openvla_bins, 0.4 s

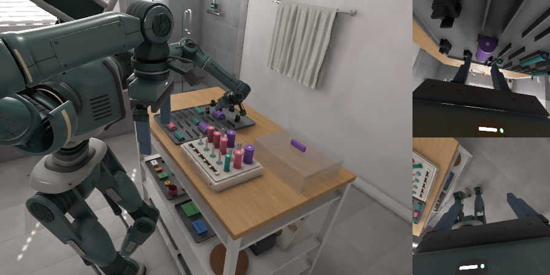R -102 -11 540, -5 84 53, -18 52 -84, 110. L 80 -155 1361, -38 24 89, -87 23 -44, 46. Base. Camera 662, 5 -84 -53

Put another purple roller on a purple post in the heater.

128 128 128 128 128 128 255 126 149 138 126 130 128 95 128 128 128
